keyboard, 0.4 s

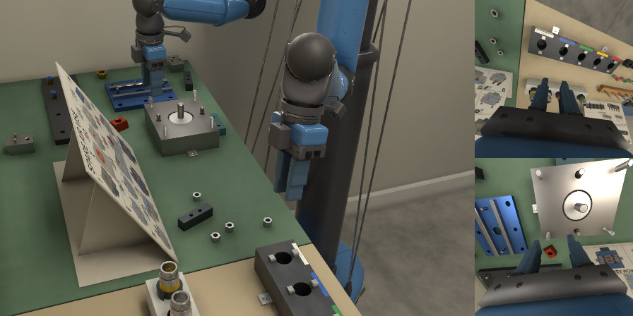R -188 731 1342, 0 100 -1, 44 -1 -90, 52. L 109 608 777, -9 96 -25, 48 -18 -86, 24. Base. Camera 1711, 2 58 82, 100 -4 0

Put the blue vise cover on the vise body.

R> a31 f12 w88 e3 z33 L> x1
